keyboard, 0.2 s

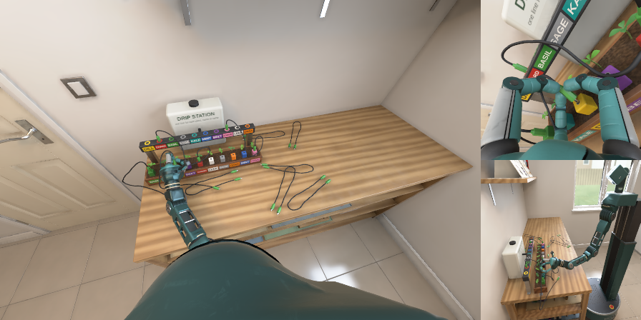R -323 595 502, -25 20 95, 10 98 -18, 9, tips 0 -11 134, 12 7 138, -12 7 138. Base. Camera 708, 0 77 64, 100 0 0

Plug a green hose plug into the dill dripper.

> d2 f2 s8 x8
